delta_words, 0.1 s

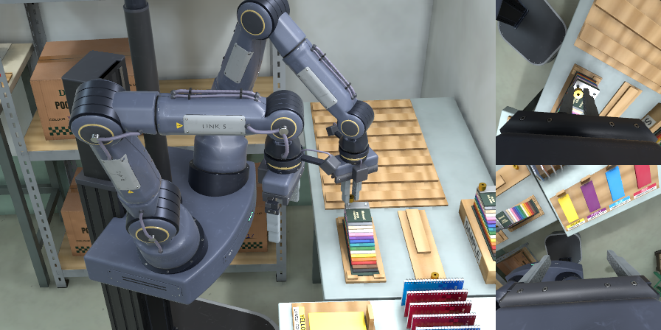R 36 856 966, 0 100 0, -34 0 -94, 110. L 209 1076 1277, 0 100 0, 92 0 39, 16. Base. Camera 1170, -2 61 80, 100 4 0

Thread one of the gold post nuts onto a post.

R right 0 L left 3 down 4 away 3 tipaway 0 close 8 B500500500
